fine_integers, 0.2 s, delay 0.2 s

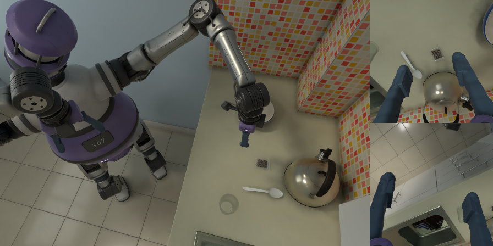R 308 13 400, 0 0 -100, 0 100 0, 100. L 490 475 225, 8 7 -99, -63 78 0, 61. Camera 703 144 952, -44 21 -87, 51 86 -6
30778,1259,39954,-5,31398,10,10000,48978,47539,22484,-10091,28693,611,6104

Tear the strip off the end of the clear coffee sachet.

30799,1240,39952,-7,31412,14,10000,55159,51923,15496,-11850,27723,861,6103
